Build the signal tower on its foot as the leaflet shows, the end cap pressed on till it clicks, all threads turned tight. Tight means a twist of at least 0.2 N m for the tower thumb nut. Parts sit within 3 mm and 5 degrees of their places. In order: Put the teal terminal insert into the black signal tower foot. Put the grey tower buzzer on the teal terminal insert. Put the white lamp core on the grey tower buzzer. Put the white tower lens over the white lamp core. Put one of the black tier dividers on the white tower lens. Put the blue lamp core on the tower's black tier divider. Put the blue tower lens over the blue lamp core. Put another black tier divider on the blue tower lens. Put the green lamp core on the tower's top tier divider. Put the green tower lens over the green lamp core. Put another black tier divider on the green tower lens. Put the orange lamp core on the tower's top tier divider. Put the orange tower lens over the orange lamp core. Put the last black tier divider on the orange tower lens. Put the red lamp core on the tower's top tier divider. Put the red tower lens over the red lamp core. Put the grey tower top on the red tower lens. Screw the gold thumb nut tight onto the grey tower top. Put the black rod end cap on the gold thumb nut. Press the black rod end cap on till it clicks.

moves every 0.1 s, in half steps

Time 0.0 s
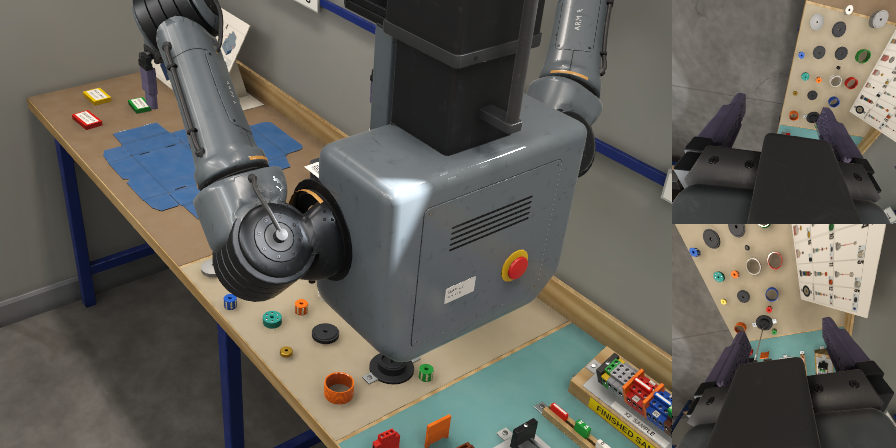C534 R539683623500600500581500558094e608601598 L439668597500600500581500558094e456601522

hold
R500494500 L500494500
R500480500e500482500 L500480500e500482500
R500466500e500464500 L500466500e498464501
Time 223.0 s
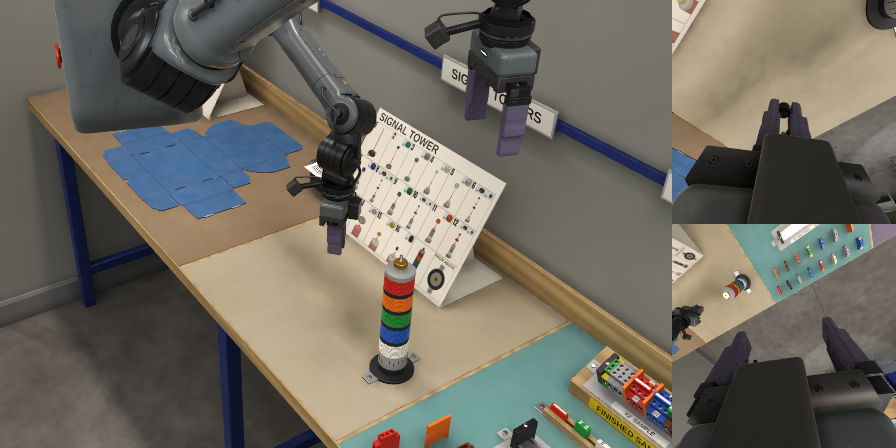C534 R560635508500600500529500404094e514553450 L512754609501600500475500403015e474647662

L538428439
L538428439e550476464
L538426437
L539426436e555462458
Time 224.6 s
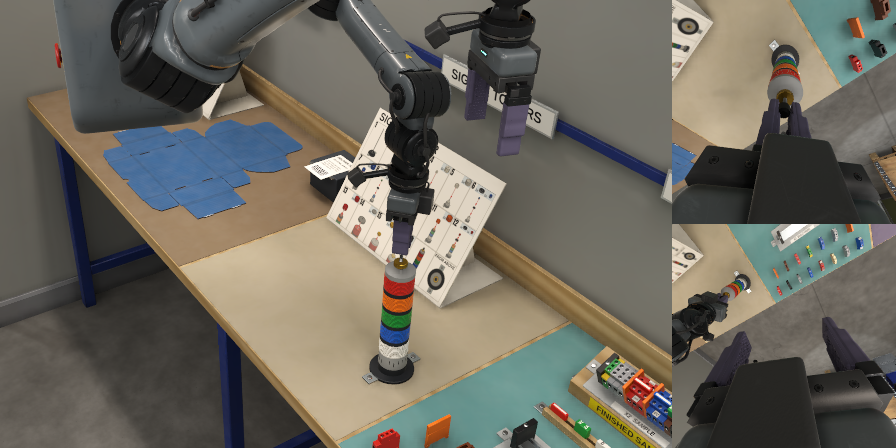C534 R560635508500600500529500404094e514553450 L540722563500600500475500403015e506623621

hold
hold
L498502501
L500506500
L500510500
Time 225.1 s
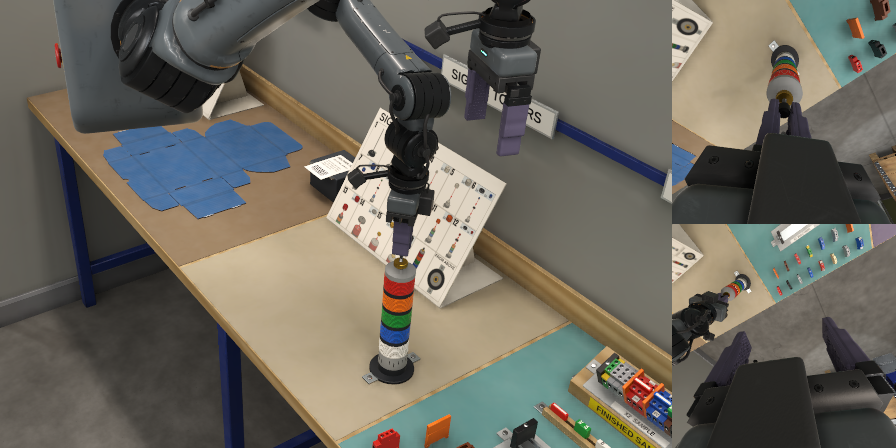C534 R560635508500600500529500404094e514553450 L540722563500600500475500403015e506624621

L499510498
L497510499
L500512500
L500512500
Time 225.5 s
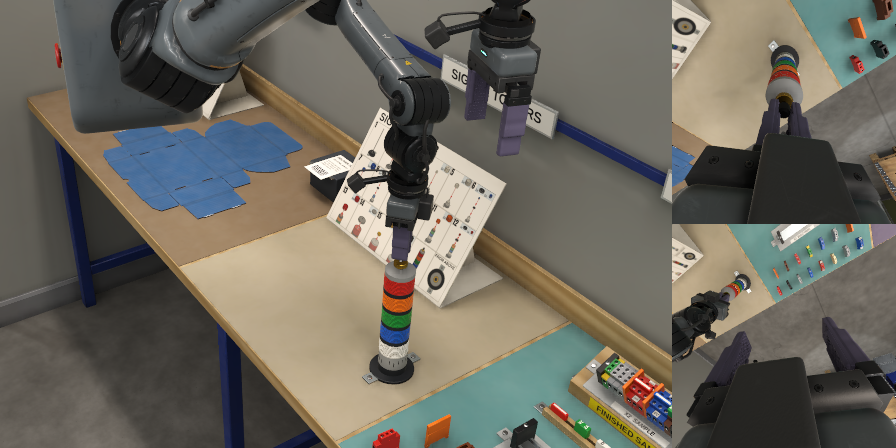C534 R560635508500600500529500404094e514553450 L540725563500600500475500403015e506625620

L500510500
hold
L500500500
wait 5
L500500500500500500511
L500498500
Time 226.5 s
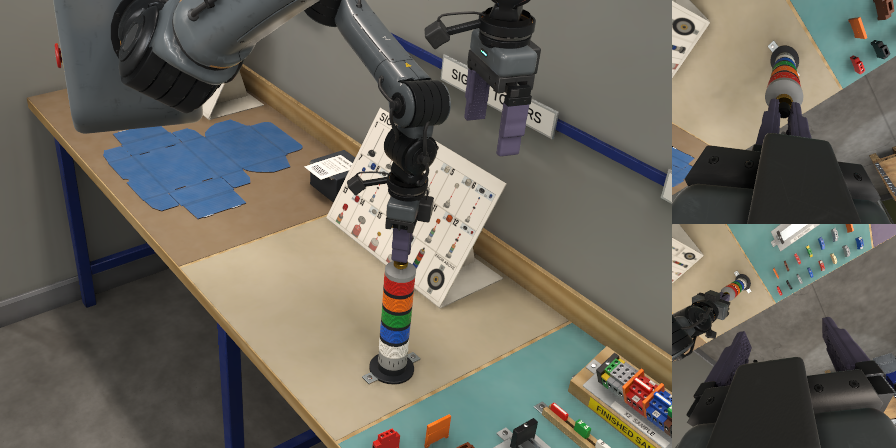C534 R560635508500600500529500404094e514553450 L540725563500600500475500403015e506625620

hold
L500498500
L500490500
L500482500
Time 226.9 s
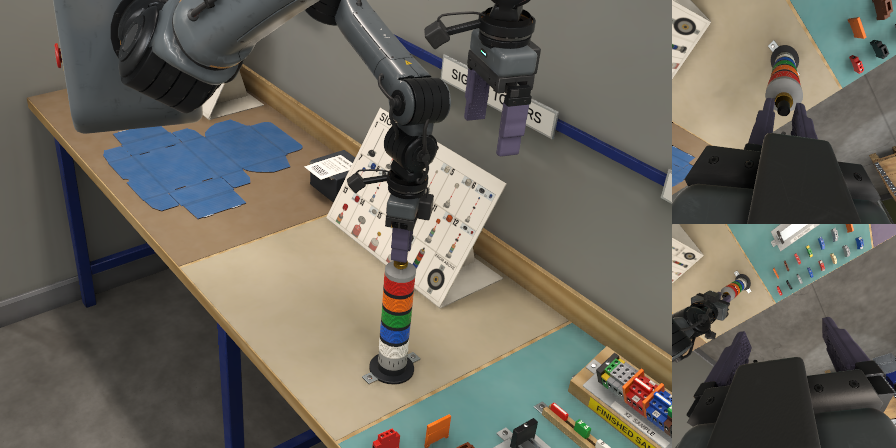C534 R560635508500600500529500404094e514553450 L540724563500600500475500403026e506625621

L500482500
L500488500
L500492500
hold
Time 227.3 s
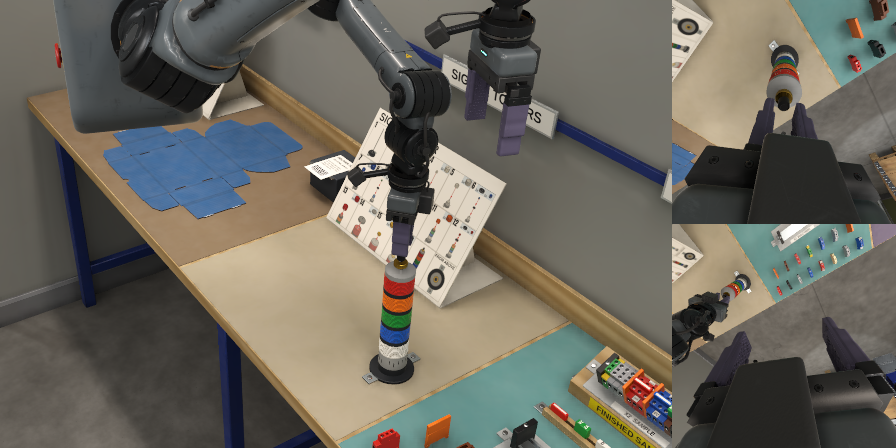C534 R560635508500600500529500404094e514553450 L540721563500600500475500403026e506623621

L500500500
L500502500500500500474
hold
L500500500
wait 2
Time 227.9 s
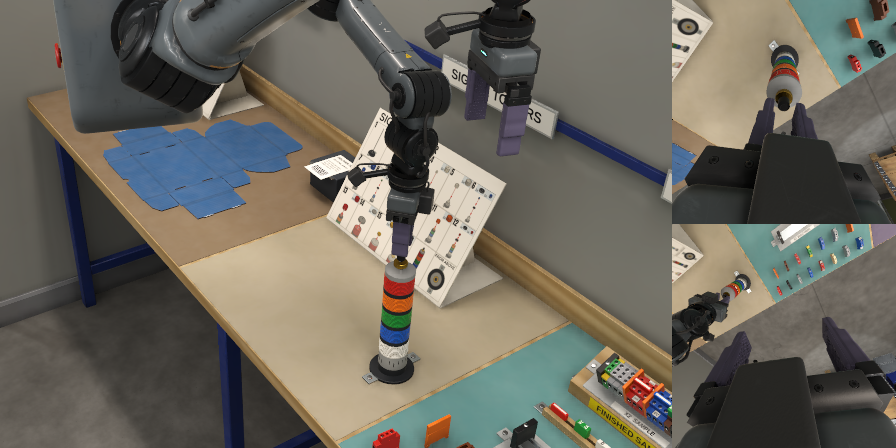C534 R560635508500600500529500404094e514553450 L540721563500600500475500403026e506623621

hold
hold
hold
hold
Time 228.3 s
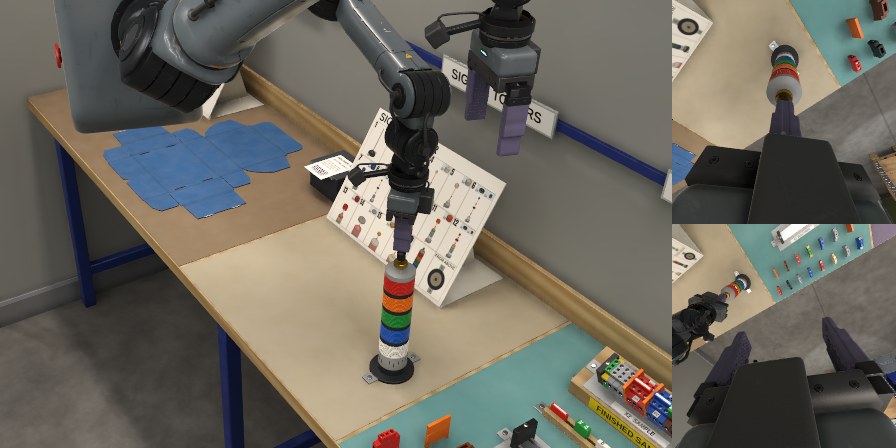C534 R560635508500600500529500404094e514553450 L540721563500600500475500403000e506623621

L500504500
L500510500
L500514500
L500514500
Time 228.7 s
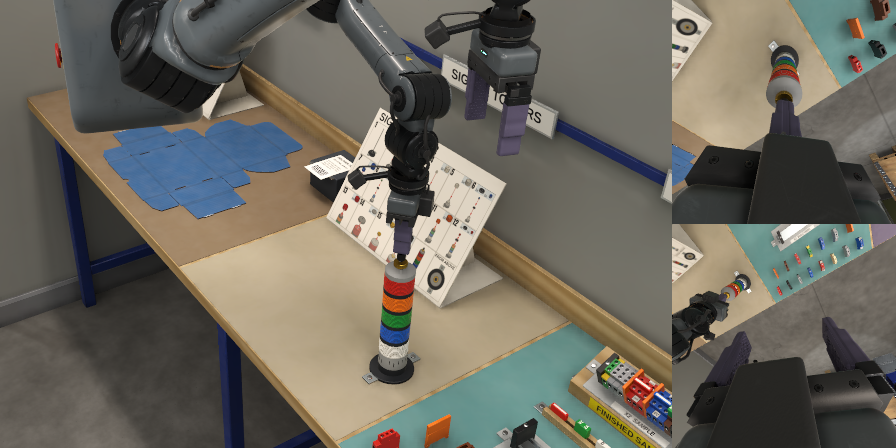C534 R560635508500600500529500404094e514553450 L540722563500600500475500403000e506624621

L500518500
L500520500
hold
hold
L498512501
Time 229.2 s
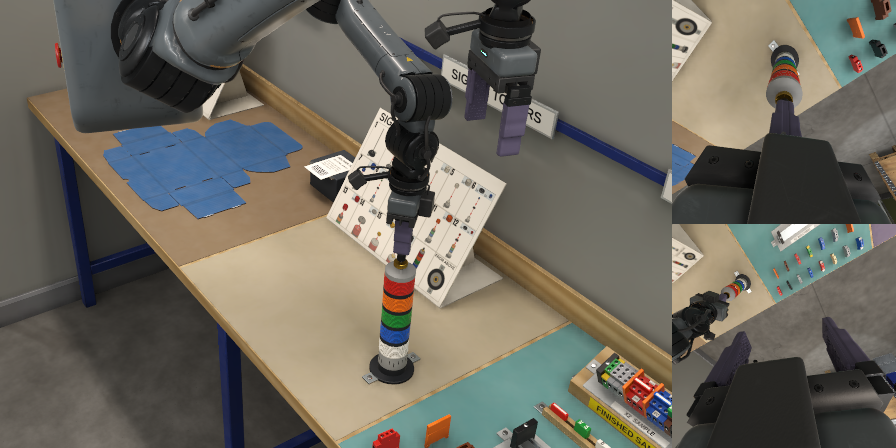C534 R560635508500600500529500404094e514553450 L540723563500600500475500403000e506624621

L498500501500498500540
L500480500500498500540
L500458500500500500540
L496436502500500500540e507454515
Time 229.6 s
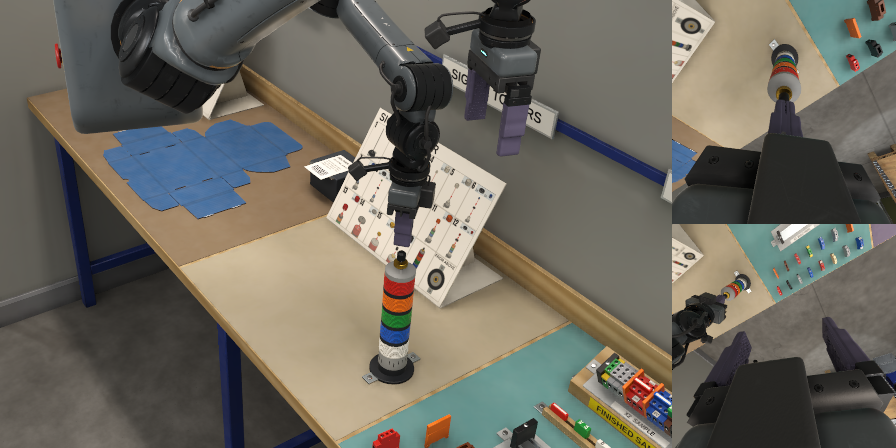C534 R560635508500600500529500404094e514553450 L539717563500600500476500403008e506622622

L492422501500500500540e510430513
L490424502500500500540e508420512
L488434503500500500540e506422508
L490446502500500500527e500434504
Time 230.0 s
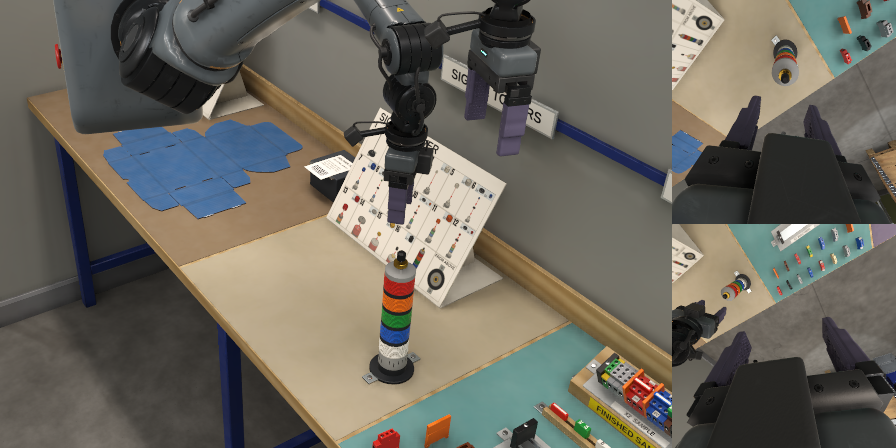C534 R560635508500600500529500404094e514553450 L537701564501600500475500403065e508606625

L492458501e498452501
L494472501e498476501
L496484502
L500492500
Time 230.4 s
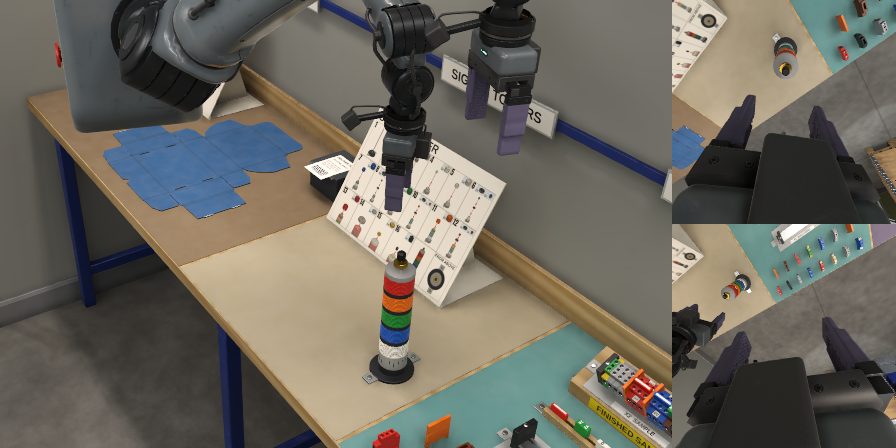C534 R560635508500600500529500404094e514553450 L536695564500600500476500403071e507599626

hold
hold
hold
hold
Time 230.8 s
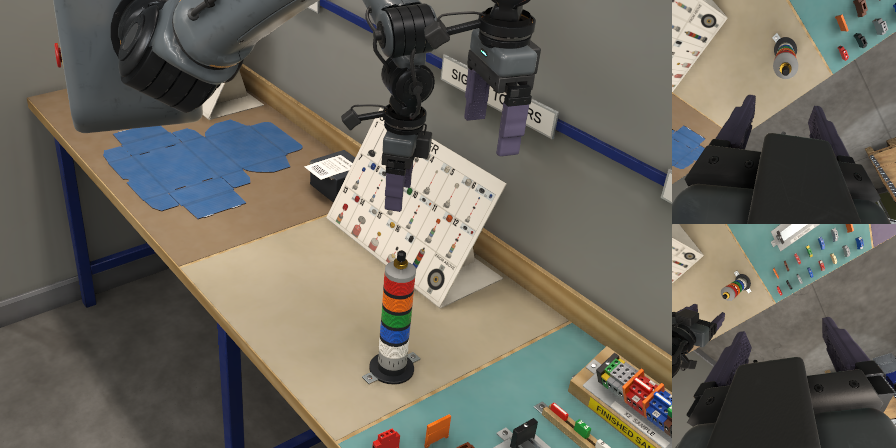C534 R560635508500600500529500404094e514553450 L536695564500600500476500403071e507599626

hold
hold
hold
hold
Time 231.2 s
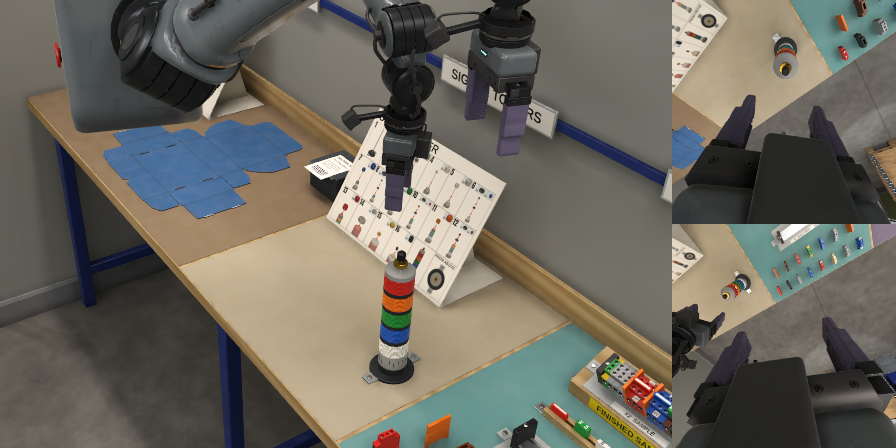C534 R560635508500600500529500404094e514553450 L536695564500600500476500403071e507599626

done
